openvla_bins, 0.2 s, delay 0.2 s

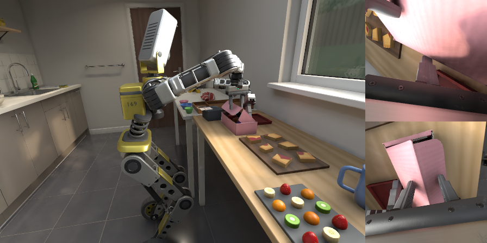R 301 -83 1012, 6 94 33, -99 10 -11, 50. L 397 -33 1067, 1 94 -33, -12 33 94, 0. Base. Camera 405, -5 -94 -33

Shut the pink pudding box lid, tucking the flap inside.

129 131 130 131 135 108 85 128 128 128 128 128 128 0 128 128 128
